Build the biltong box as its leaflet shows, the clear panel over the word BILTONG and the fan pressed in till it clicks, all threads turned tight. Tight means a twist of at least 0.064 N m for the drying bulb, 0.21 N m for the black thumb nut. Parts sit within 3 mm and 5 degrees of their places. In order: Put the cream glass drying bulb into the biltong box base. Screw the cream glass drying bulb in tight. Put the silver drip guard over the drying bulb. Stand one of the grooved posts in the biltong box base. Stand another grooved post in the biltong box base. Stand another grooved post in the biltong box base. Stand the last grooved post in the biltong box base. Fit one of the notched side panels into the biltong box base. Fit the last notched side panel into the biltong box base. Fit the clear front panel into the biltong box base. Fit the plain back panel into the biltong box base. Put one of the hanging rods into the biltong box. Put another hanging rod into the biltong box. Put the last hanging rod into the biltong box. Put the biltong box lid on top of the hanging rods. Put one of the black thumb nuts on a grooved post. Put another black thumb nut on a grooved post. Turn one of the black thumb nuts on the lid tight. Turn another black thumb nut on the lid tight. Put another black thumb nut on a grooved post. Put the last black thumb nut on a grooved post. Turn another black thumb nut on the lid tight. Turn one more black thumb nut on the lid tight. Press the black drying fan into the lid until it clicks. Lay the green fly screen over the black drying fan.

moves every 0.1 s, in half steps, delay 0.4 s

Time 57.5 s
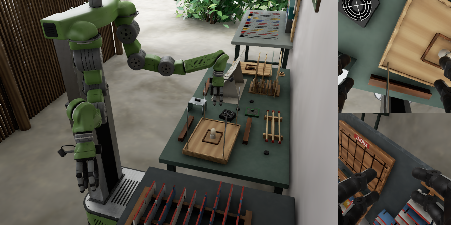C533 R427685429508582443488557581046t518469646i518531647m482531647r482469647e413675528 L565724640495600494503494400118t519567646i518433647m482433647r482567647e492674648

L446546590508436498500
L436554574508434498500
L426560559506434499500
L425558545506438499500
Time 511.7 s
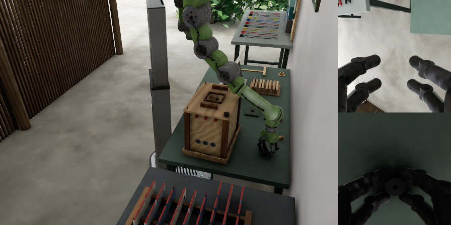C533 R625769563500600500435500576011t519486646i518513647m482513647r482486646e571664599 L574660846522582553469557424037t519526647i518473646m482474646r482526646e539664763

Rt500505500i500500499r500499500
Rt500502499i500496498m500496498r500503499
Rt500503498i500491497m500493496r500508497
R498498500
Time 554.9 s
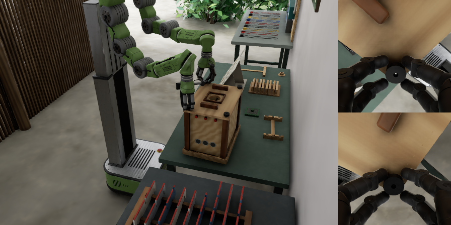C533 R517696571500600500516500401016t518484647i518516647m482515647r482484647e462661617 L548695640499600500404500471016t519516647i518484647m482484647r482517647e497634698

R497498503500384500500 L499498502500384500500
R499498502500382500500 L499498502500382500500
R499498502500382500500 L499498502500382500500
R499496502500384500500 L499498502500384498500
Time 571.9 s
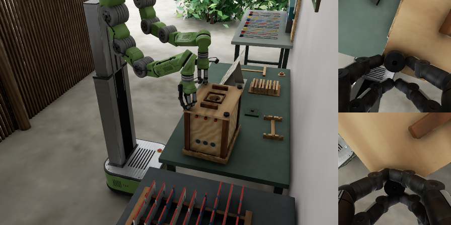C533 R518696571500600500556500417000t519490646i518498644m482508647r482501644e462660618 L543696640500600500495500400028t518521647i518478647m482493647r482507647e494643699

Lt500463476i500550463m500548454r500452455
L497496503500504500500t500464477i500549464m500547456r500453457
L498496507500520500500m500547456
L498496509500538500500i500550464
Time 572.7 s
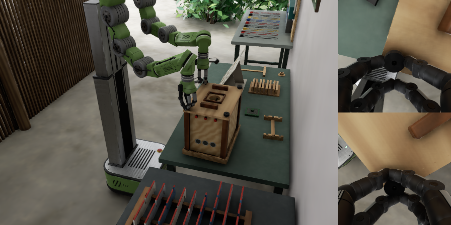C533 R518696571500600500556500417000t519490646i518498644m482508647r482501644e462660618 L543696640500600500490500401020t519517645i518481646m482496646r482504646e494642699

L496496509498530500500
hold
L491496506500504500500
Ri500498499
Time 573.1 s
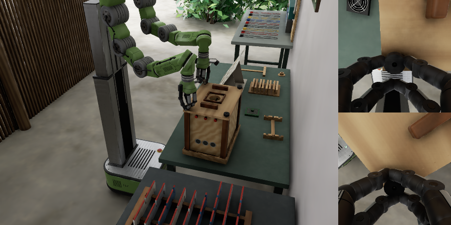C533 R518696571500600500555500417000t519490646i518498643m482508647r482501644e462660618 L544696641500600500454500411019t519517645i518482646m482496646r482504646e494641700

hold
L493496506500504500500
L494496508500516500500
L494496510498528500500
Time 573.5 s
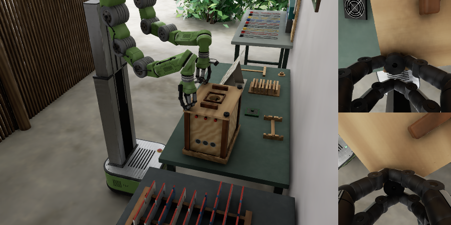C533 R518696571500600500555500417000t519490646i518498643m482508647r482501644e462660618 L545696642500600500446500416019t520517645i518482646m482496646r482504646e494641701

L494496508498522500500i501548465
Li501548465
L493496506500504500500i501549465
Li502549464
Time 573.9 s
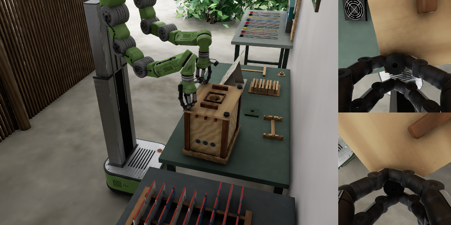C533 R518696571500600500555500417000t519490646i518498644m482508647r482501644e462660618 L545696642500600500441500420019t520517645i518482646m482496646r482504646e494640701

Li502549464
Rt500506498i500499499m500491497r500503499 Lt498472485i502540476m500539470r500461471
Rt500502500m500497499r500501500 Lt499490496i501515494m500516492r500485492
Rt500499500i500501500m500501500r500499500 Lt500501500i500500501m500500501r500500501
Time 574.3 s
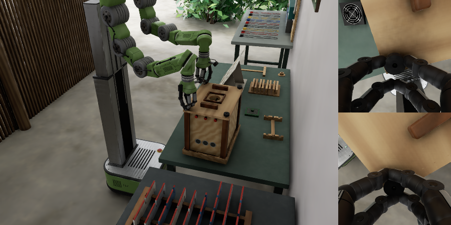C533 R518696571500600500555500417000t519490647i518498644m482508647r482501644e462660618 L545696642500600500435500424019t520517645i518482646m482496646r482504646e494640701

Rt500498500i500501500m500501500r500498500 Lt500501500i500499500m500499500r500501500
Rt500497500i500502500m500502500r500497500 Lt500501500i500499500m500499500r500501500
Rt500497500i500503500m500502500r500495501 Lt500501500i500499500m500499499r500501499
Rt500495500i500510501m500507500r500488502 Lt499505499i500495499m500494499r500506499
Rt500488500i500524502m500514500r500475503 Lt498511500i500489500m500484500r500516500
Rt500481500i500534502m500521500r500464503 Lm500482500r500518500
Rt500480500i500538502m500521500r500460503 L497498503t499505501i500495500m500485500
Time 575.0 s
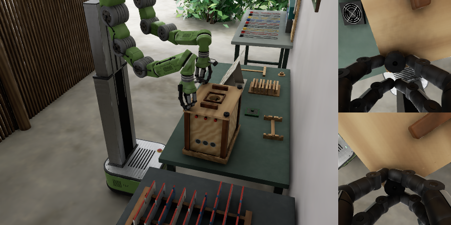C533 R518696571500600500555500417000t519487647i518499644m482510647r482502643e462660618 L544696642500600500434500424025t521520646i518480647m482493647r482507647e494640701

Rt500489499i500533501m500509500 Lt500499501i500501500
Rt500502500i500506501m500500501r500496500 Lt500496500i500504500
Rt500507501i500493502m500496501r500508501 Lt500496500
Rt500507501i500488502r500511501
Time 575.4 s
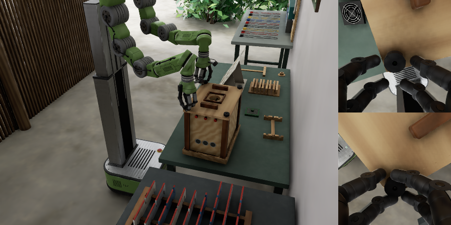C533 R518696571500600500555500417005t519482646i518503642m482517646r482497642e462660618 L544696642500600500434500425038t519527646i518473646m482485647r482516646e494640701

R501498504m500498500
hold
R497498503500494500500m500499500
R497498503500464500500
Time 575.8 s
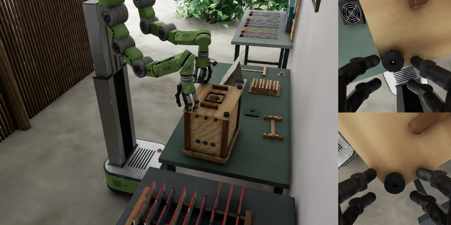C533 R517696570500600500555500417047t519471646i518534646m482528647r482467646e462660618 L544696642500600500434500425039t519527646i518473646m482474647r482526646e494640701

R497498503500432500500
R499498502500414500500
R499498502500418500500
R495496495500448500500
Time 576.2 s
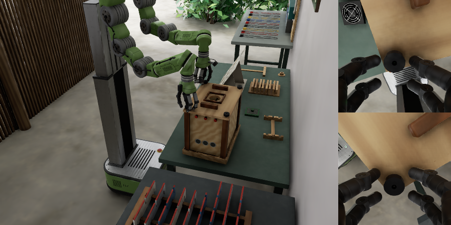C533 R518696571500600500556500417036t519474647i518526647m482527647r482474646e462660618 L544696642500600500434500425037t519526646i518474646m482473647r482526646e494640701

R493494487500480500500
R492494483
R492496483
R494496491
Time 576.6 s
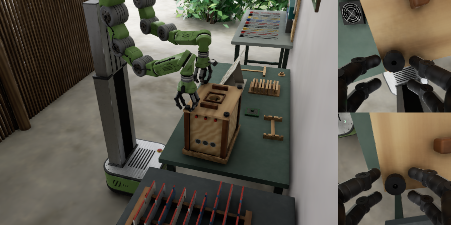C533 R517696570500600500587500451035t519474647i518526647m482526647r482474646e462658618 L544696642500600500434500425037t519526646i518474646m482473647r482526646e494640701

hold
hold
hold
R499498502
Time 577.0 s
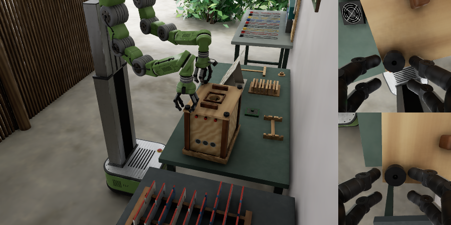C533 R516696567500600500594500466035t519474647i518526647m482526647r482474646e462657616 L544696642500600500434500425037t519526646i518474646m482473647r482526646e494640701

hold
R499498504
R501498504t500503500i500497500m500496500r500502501
R501498504t500505500i500495500m500494500r500504501
Rt500505500i500495500r500505500
R499498504t500505500i500495500m500494500r500506500
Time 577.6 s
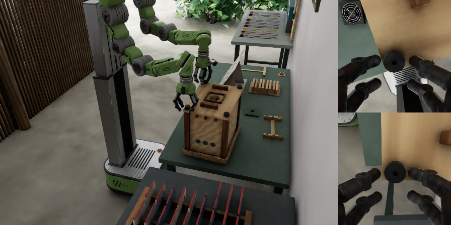C533 R516696566500600500594500465035t519474647i518526647m482526647r482474646e462657616 L544696642500600500434500425037t519526646i518474646m482473647r482526646e494640701

Rt500505500i500495500m500494500r500506500
Rt500501500i500494500m500494500r500505500
Ri500499500m500494500r500506500
Ri500500499m500494499r500506499
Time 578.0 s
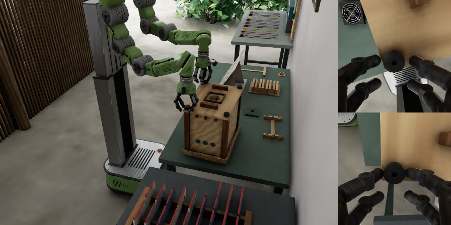C533 R516696567500600500594500465026t519479647i518521647m482520647r482477647e462657616 L544696642500600500434500425037t519526646i518474646m482473647r482526646e494640701

Rm500494500r500506500
Rm500494500r500505500
Rm500495500r500505500
Rm500494500r500505500
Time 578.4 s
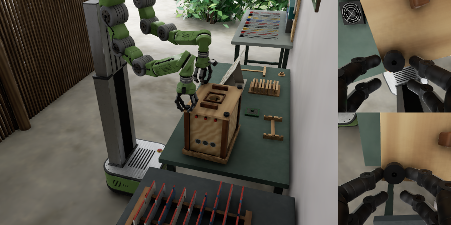C533 R516696567500600500594500465025t519479647i518520648m482514647r482484647e462657616 L544696642500600500434500425037t519526646i518474646m482473647r482526646e494640701

Rr500505500
Rr500505500
Rt500509497i500488496m500489494r500511495
Rt500524489i500468484m500470479r500530480
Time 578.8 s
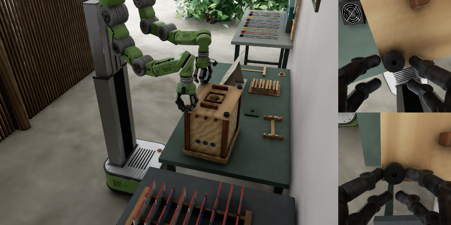C533 R516696567500600500594500465026t519480647i518521647m482508647r482490647e462657616 L544696642500600500434500425037t519526646i518474646m482473647r482526646e494640701

Rt500536479i500453469m500456461r500543463
Rt500538476i500451464m500454457r500545458
R499496502500502500500i500451465r500545460
R497496503500518500500t500536477
R493496506500536500500
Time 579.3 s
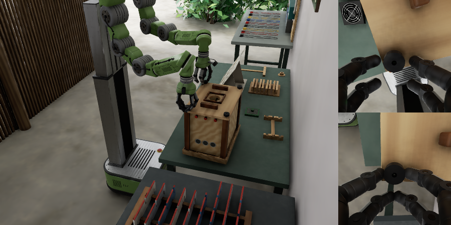C533 R516696567500600500594500465021t519482646i518519646m482504646r482494646e462657616 L544696642500600500434500425037t519526646i518474646m482473647r482526646e494640701

R493496506500548500500t500536478
R493496506500550500500
R492494508500550500500
R494496508500548500500
R495496505500532500500
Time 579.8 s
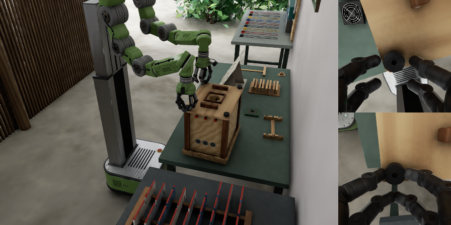C533 R516696567499600500589501454020t518483645i518519645m482503645r482495645e462658616 L544696642500600500434500425037t519526646i518474646m482473647r482526646e494640701

hold
hold
hold
hold
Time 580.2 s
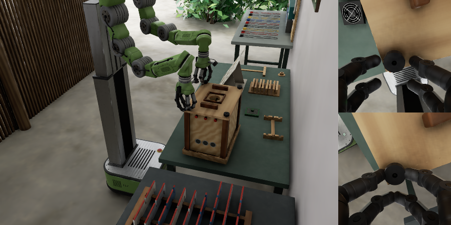C533 R515696568499600500568501427020t518483645i518518645m482503645r482495645e461660617 L544696642500600500434500425037t519526646i518474646m482473647r482526646e494640701

Rt501520491i500471487m500473483r500526484
Rt499500500i500499500m500499500r500501500
Rt500499500i500501500m500501500r500499500
Rt500499500i500501500m500501500r500499500
Rt501499499i500501499m500501499r500499499
Rt500498499i500502499m500502499r500499499
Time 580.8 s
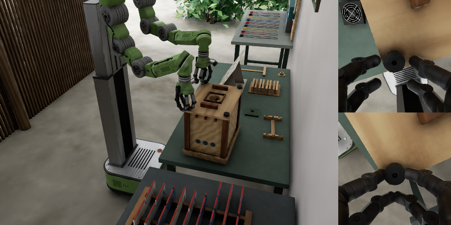C533 R514696568499600500565501424020t518483646i518519646m482504645r482495645e461660617 L544696642500600500434500425037t519526646i518474646m482473647r482526646e494640701

Rt501491500i500509500m500512500r500488500
Rt501489501i500510501m500519501r500483501
Rt501493501i500507501r500484501
Rt500499501i500501501m500512501
Rt500503500i500497500m500505500
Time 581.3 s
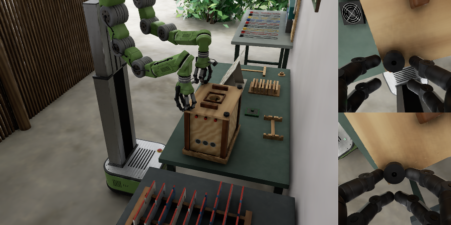C533 R514696568500600500564501423026t518479646i518521646m482506646r482492646e461660617 L544696642500600500434500425037t519526646i518474646m482473647r482526646e494640701

Rt500504500
Rr500499500
Rt500501500
hold
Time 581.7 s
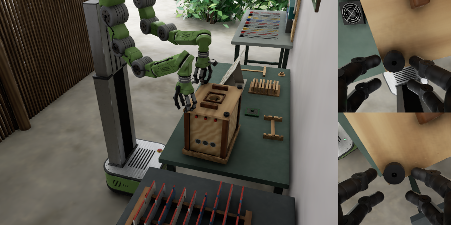C533 R514696568500600501564501423044t519470646i518530646m482523647r482476646e461660617 L544696642500600500434500425037t519526646i518474646m482473647r482526646e494640701

hold
hold
R499496504
hold
R499496504
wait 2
R499474502 L499476502
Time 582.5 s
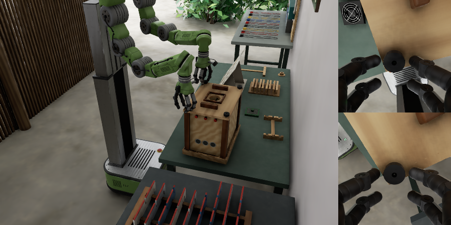C533 R514696568500600501564501423037t518474647i518527646m482526647r482474646e461660617 L544696642500600500434500425037t519526646i518474646m482473647r482526646e494640701

R496448499498498499500 L498454507t500503500i500497500m500497500r500503500
R483430481495478497500 L496438528500498500500t500509500i500491500m500492500r500509500
R468432462491454496500 L491444556500494502500t500514500i500486500m500486500r500514500
R452448440486432495500 L489466583499492504500t500517500i500483500m500483500r500517500
R441468426483416496500 L489496599501490506500t500518500i500481500m500481500r500519500
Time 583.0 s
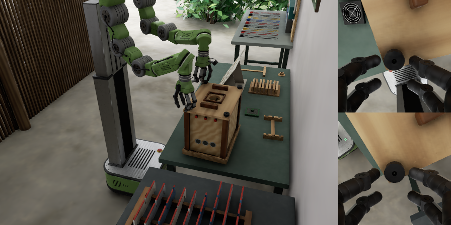C533 R515693568500600500564501423037t518474647i518527646m482526647r482474646e461659617 L544693642500600500434500425037t519526646i518474646m482473647r482526646e494640701

R433476420477408499500 L492516609503488505500t500517500i500482500m500482500r500518500
R430478422474408502500 L495522608503486503500
R425478428471410507500 L499530607504482501500e472532556
R421474431470412511500 L503534604506480499500
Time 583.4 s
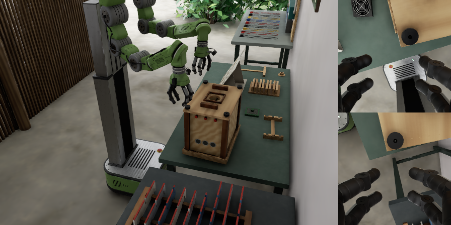C533 R508681558504600494587494451037t518474647i518527646m482526647r482474646e458650615 L543684654499600499437498422067t519542647i518459647m482459647r482541647e491636708

R418474435469414516500 L509540603506478499500
R416470440468414520500 L514542601506476499500
R411470446465416527500 L516548601505476497500
R408468450464416531500 L518548599503476495500
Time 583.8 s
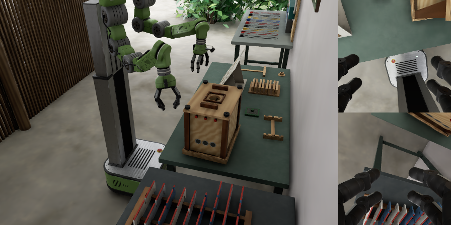C533 R493677542510598480598493516037t518474647i518527646m482526647r482474646e450651612 L542689676498600500447499415096t519556647i518444647m482444647r482555647e485641721

R405468455465418535500 L520544598501476496500
R404466460466422539500 L520542598501476498500
R403464466467426543500 L520536598500478500500
R409466473468432545500 L518530592498482500500
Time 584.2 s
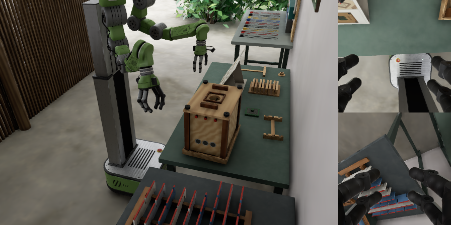C533 R475671528512593465571517569037t518474647i518527646m482526647r482474646e443651611 L546698696500600502461502408096t519556647i518444647m482444647r482556647e480647730

R425472481474446537500 L515522577498488499500
R448478488482462529500 L509514555498492499500
R472488494490480517500 L503506530
R489496498 L501500512500498500500
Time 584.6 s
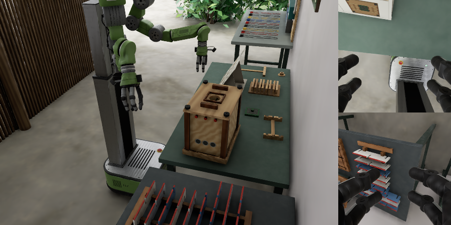C533 R456664520510586451517547586037t518474647i518527646m482526647r482474646e435651613 L550706715500600501477501403096t519556647i518444647m482444647r482556647e477652735

hold
R499498502500500500500
hold
hold
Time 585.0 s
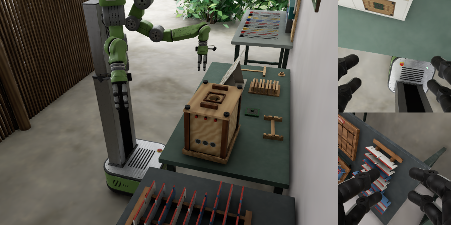C533 R446660517508582443487557581037t518474647i518527646m482526647r482474646e431652615 L552708725500600499482499402096t519556647i518444647m482444647r482556647e477654738

B500500499
B501502492
B503505477
B505509461
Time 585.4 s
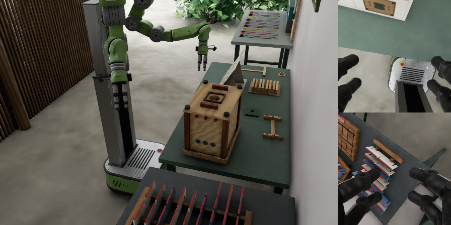C533 R446660517508582443487557581037t518474647i518527646m482526647r482474646e431652616 L552708725500600500482500402096t519556647i518444647m482444647r482556647e477654738

B507512446
B508514436
B509516428
B510516426
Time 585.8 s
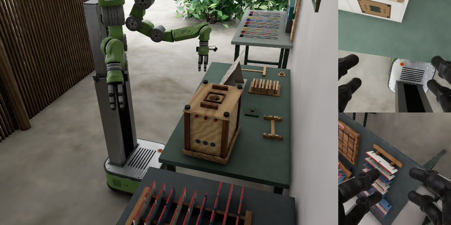C533 R440661517506582443491557582037t518474647i518527646m482526647r482474646e430652616 L554708720500600500478500402096t519556647i518444647m482444647r482556647e478654737

L498500501 B510516428
B509514434
B507512444
B505509458
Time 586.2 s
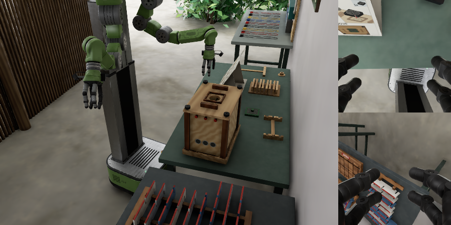C533 R411660522495582443506557582037t518474647i518527646m482526647r482474646e420652620 L561708700500600500460500408096t519556647i518444647m482444647r482556647e489654731

B503506474
hold
hold
hold
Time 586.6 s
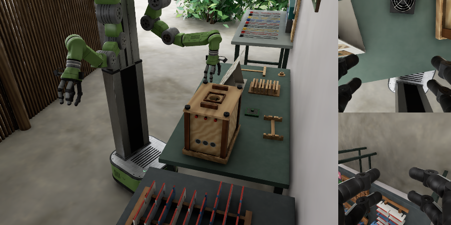C533 R385660531485582445520557579037t518474647i518527646m482526647r482474646e410652627 L564709680500600500445500417096t519556647i518444647m482444647r482556647e499654723

hold
hold
hold
hold
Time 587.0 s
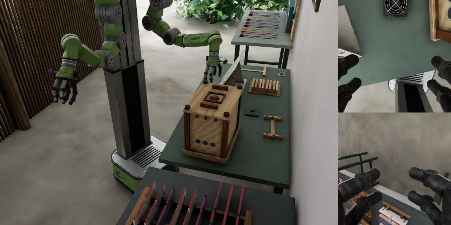C533 R380660533483582445523557579037t518474647i518527646m482526647r482474646e408652629 L564708676500600500442500419096t519556647i518444647m482444647r482556647e501654720

hold
hold
R500500503 L500500503
R500510503e500510500 L500510503e502512499
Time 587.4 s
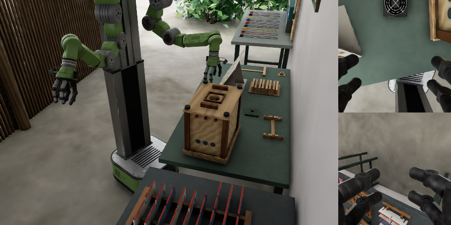C533 R380660533483582445523557579037t518474647i518527646m482526647r482474646e408652629 L564709676500600500442500418096t519556647i518444647m482444647r482556647e501654720

R500524503e500526500 L500526503e502526499
R500540503e500540500 L500542503e500540500
R500550503e501548502 L500552503e500548500
R500554503e501552502 L498556501e500550500
R500550503e500550500 L498550501e500548500
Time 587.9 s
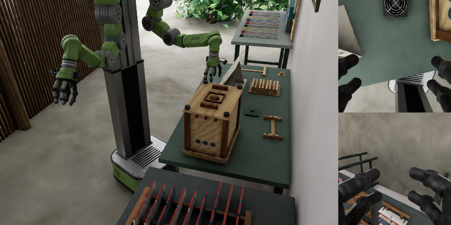C533 R380662533483582445523557579037t518474647i518527646m482526647r482474646e408652629 L564710676500600500442500418096t519556647i518444647m482444647r482556647e501654720

R500544503e500546500 L500544503e500548500
R500544503e500546500 L500544503e500548500
R500546503e500548500 L500548503e502548499
R500540503e500546497 L500542503e502544499
